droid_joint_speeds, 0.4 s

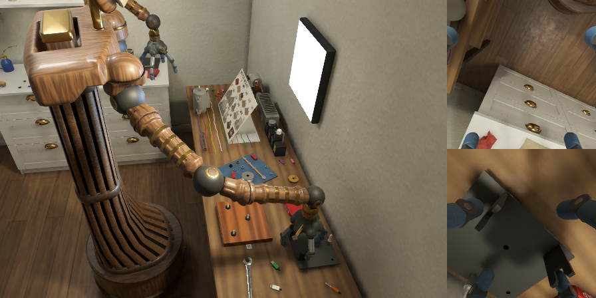R joints 68 72 -97 58 78 -75 -87, 669 -709 883, 0 0 -100, 18 98 0, 132, tips 0 -75 179, 71 0 179, 0 77 179, -71 0 179. L joints 107 124 -111 139 100 -52 83, 330 528 1127, 0 0 -100, -49 -87 0, 195, tips 0 110 179, 110 0 179, 0 -110 179, -110 0 179. Torso joints 447. Base. Camera 18 -1461 2166, 27 72 -64, 94 -33 2

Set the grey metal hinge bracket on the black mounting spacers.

[0.00, 0.00, 0.00, 0.00, 0.00, 0.00, 0.00, 0.36, 0.000, 0.018, 0.000, -0.014, 0.000, 0.000, 0.000, 0.000, 0.000, 0.013, 0.000, 0.000, 0.00, 0.00, 0.00, 0.00, 0.00, 0.00, 0.00, 0.00, 0.000, 0.000, 0.000, 0.000, 0.000, 0.000, 0.000, 0.000, 0.000, 0.000, 0.000, 0.000, 0.000, 0.000, 0.000, 0.000]
